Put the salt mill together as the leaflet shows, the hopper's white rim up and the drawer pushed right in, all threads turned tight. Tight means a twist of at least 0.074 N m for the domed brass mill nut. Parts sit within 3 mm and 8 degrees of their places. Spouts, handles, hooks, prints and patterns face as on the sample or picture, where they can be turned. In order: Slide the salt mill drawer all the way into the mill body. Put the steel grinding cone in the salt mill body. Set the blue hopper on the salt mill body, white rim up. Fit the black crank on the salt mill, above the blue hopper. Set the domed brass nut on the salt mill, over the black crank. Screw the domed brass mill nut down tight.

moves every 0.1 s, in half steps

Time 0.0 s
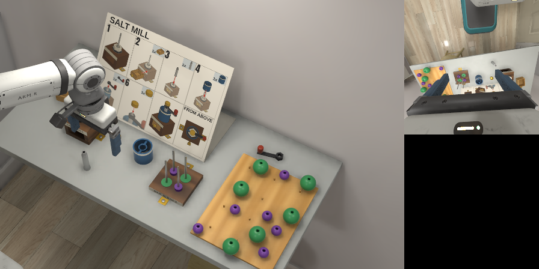C553 R442817474499600500417500556110e367743422

hold
R500506500
R500518500e500518500
R500536500e500536500
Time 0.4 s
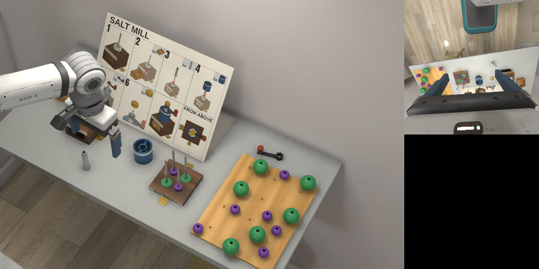C553 R442818474499600500417500556110e367744422

R500548500e500546500
R500552500e500544500
R500548500e500544500
R500538500e499544498
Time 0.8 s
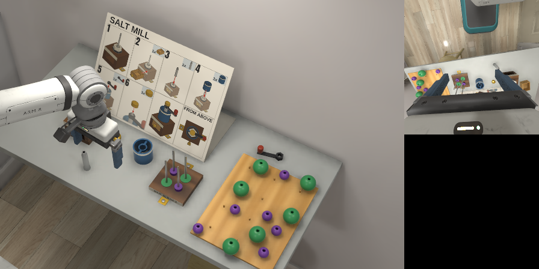C553 R442830474499600500417499556110e368753422

R500522500e499536498
hold
hold
hold
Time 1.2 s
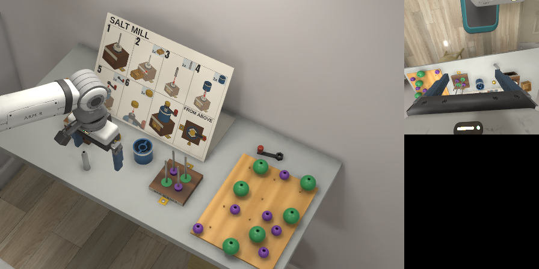C553 R442831474499600500417500556110e367758422

hold
hold
R496502511
R490506526499498498500
R482510554497498497500
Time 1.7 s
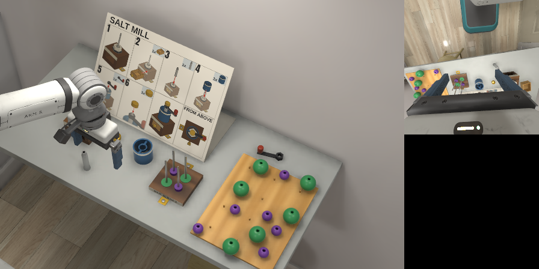C553 R441832476499600500417500556110e368758422

R472516577497496497460
R466520595495496497460
R464522602495494497460
R461522604496494495460
